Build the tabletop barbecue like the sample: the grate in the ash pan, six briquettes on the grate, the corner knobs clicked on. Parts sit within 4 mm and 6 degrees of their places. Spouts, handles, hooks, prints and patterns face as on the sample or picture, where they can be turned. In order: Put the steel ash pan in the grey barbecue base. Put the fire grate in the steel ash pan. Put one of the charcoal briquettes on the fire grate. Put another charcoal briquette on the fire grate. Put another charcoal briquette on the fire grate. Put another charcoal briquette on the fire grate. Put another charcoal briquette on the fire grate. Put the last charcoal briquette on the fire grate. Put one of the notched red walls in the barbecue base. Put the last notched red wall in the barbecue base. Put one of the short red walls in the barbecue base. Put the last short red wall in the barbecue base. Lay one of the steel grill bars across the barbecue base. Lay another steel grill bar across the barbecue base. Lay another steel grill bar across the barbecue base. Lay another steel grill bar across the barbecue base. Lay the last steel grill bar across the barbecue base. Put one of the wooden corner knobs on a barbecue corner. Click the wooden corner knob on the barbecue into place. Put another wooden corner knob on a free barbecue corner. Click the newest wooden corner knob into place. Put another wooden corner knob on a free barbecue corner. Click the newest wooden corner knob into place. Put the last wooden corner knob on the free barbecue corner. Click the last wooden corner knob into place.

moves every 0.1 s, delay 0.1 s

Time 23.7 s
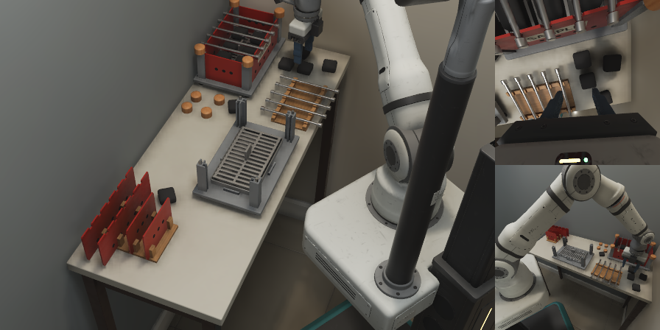C547 R539801632500600499543501590056e561684563

R505520512501490500500
R501511504
hold
R500500500500500500500
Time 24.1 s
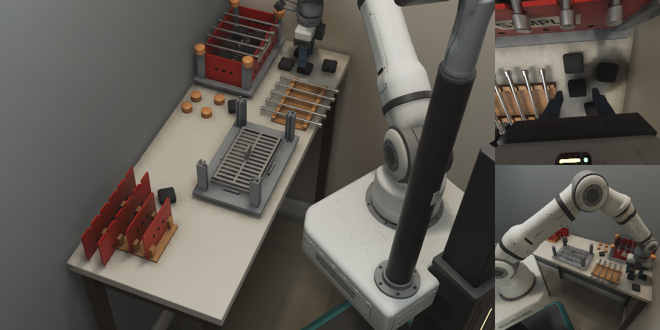C547 R540807636500600500535500594056e561688567

hold
R500501499
R500510499
R501519499
R500523499
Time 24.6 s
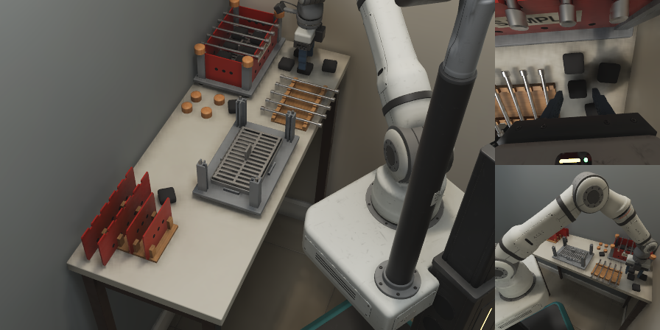C547 R540811635500600500535500594056e560691568

R500520499
R500511500
hold
R500500500
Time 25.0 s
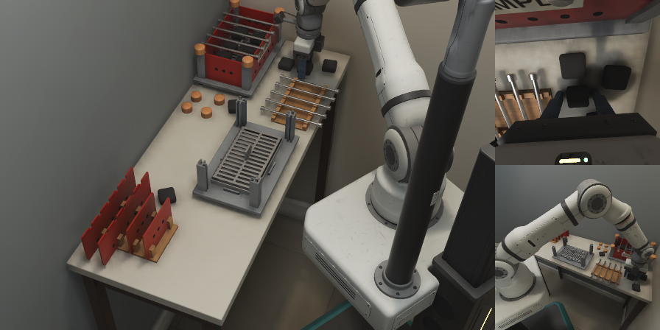C547 R540817635500600500535500594056e560694570

hold
R500500500500500500481
hold
hold
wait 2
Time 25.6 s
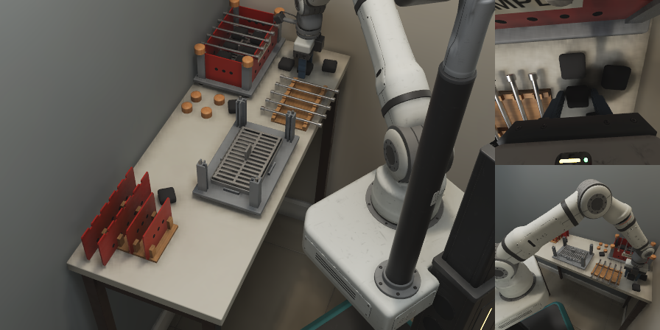C547 R540817635500600500535500594042e560694570

hold
R500498499
R500487498
R499475495
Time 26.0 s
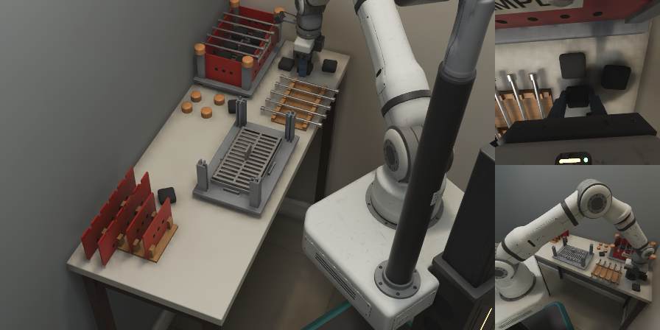C547 R540815635500600500535500594039e560692569

R494466483
R490463470
R486465460
R485470455
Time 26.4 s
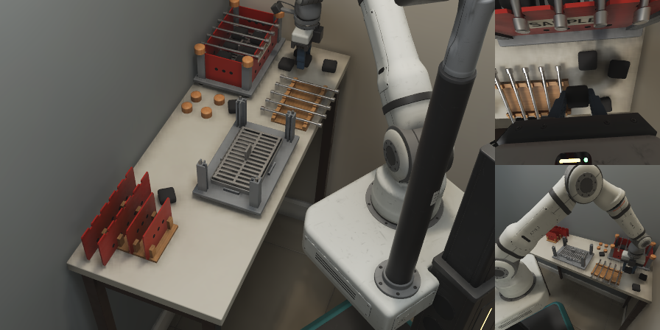C547 R537800624500600500535500594039e559678558

R484475452
R483479451500501500500
R482482450
R482484449
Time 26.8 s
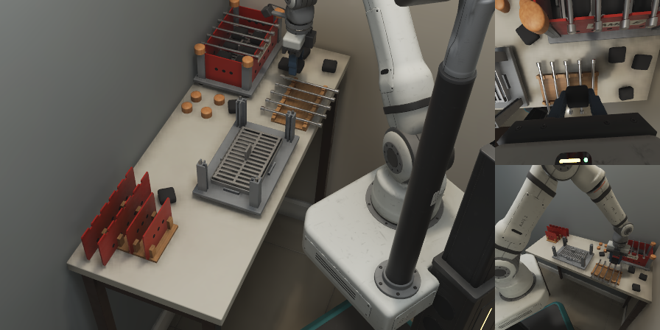C547 R529791603500600501536499593039e557665543

R483486449
R483488448
R482490448
R482492447
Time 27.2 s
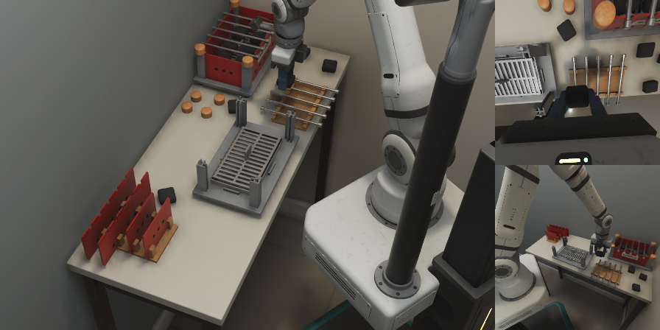C547 R521785581500600501536499593039e556657528

R482494447499501500500
R482496448
R481499448
R481503448
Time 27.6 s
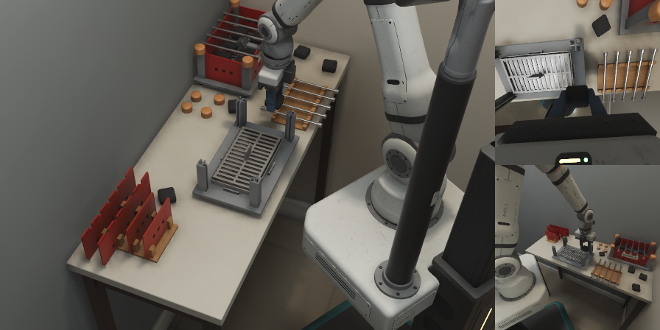C547 R513784558500600501537499593039e555652516

R482509449
R484514454
R489518468
R493519482
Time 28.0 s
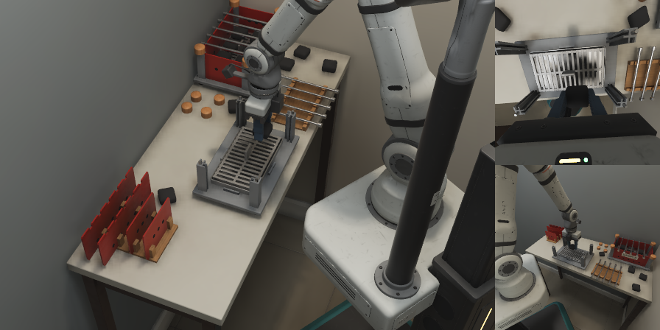C547 R507789539500600501537499593039e549652510

R497513493
hold
hold
hold
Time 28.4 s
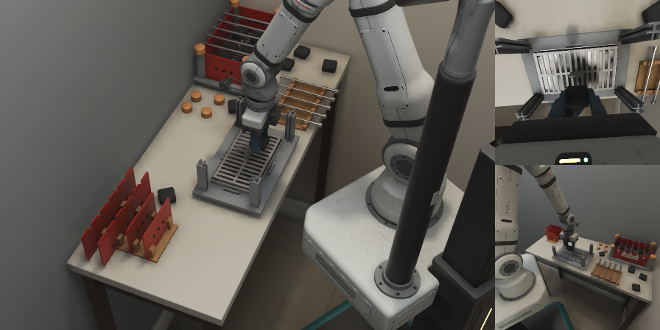C547 R506792537500600500537500593039e547653511

R500510501
R500521500
R499525500
R499523500
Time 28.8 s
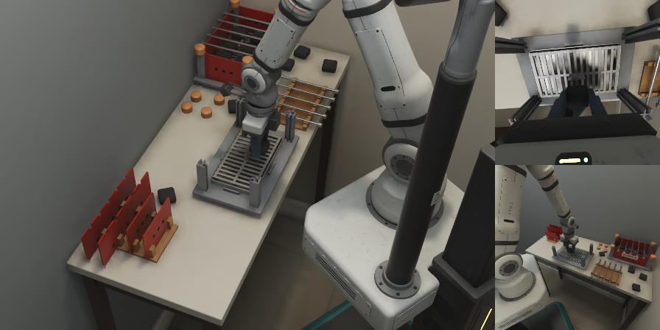C547 R506799537500600500537500593039e541657514

R500517500
R500512500
R500506500
hold
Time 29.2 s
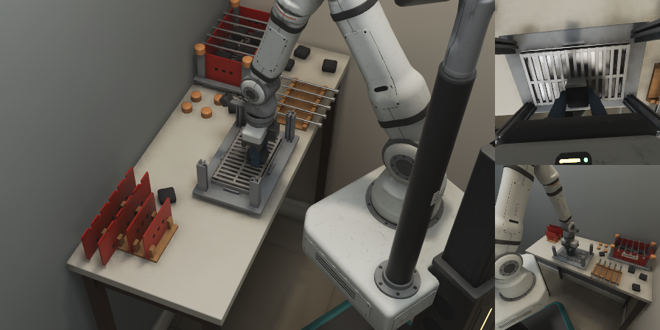C547 R506805537500600500537500593039e537660517

hold
R500500500500500500517
hold
hold
hold
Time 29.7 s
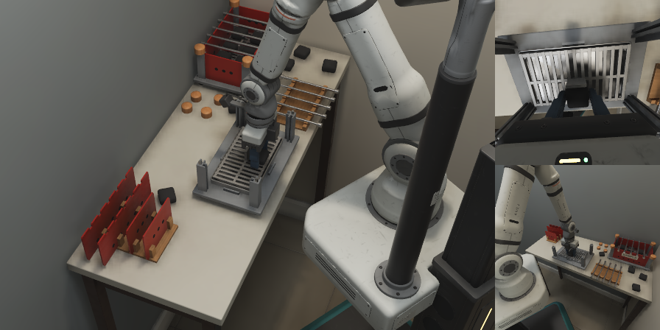C547 R506805537500600500537500593054e537660517

hold
hold
R501493500
R501483500
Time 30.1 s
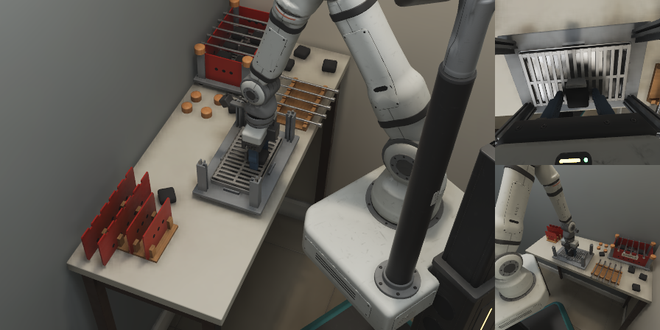C547 R506804537500600500537500593056e537660517

R502470502
R504460507500499500500
R508458517
R515464529499498500500
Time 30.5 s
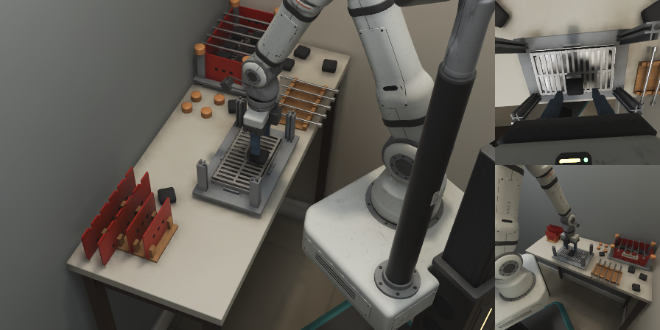C547 R508789541499600500536500593056e550652511

R520475539
R522485544500498499500
R523492545501498499500
R524497546
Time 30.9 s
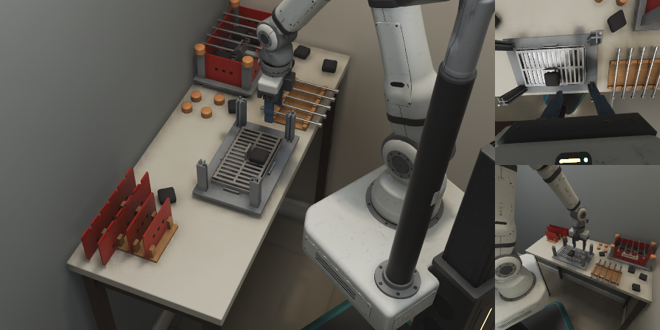C547 R517781559500600499533501594056e558651515

R524502547500498500500
R524505547
R524507547501498499500
R524508546501498499500
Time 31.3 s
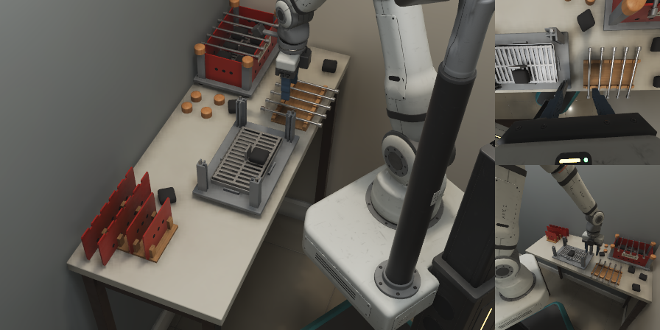C547 R528782579500600499531501595056e560654526

R523510546501498500500
R523512546
R523513545501498500500
R523514545
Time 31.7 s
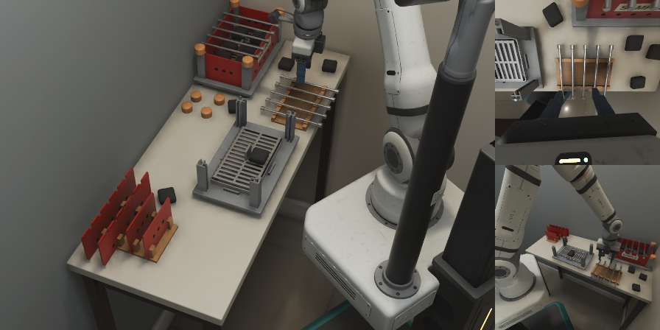C547 R538787599499600500528500596056e563661539

R523516545500498500500
R523517545500498500500
R523517544501498499500
R522518543501498499500
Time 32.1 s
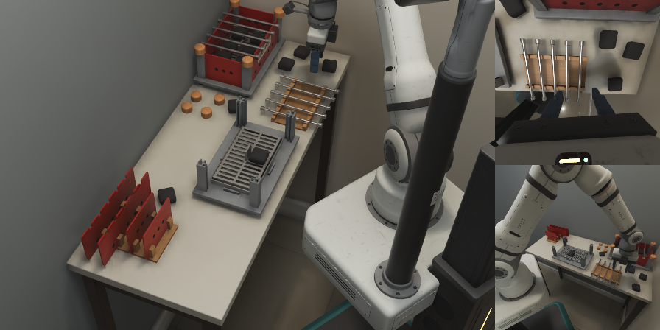C547 R548794618500600499525501597056e566671553

R521520542
R521522540501499500500
R517521533501498500500
R511518522
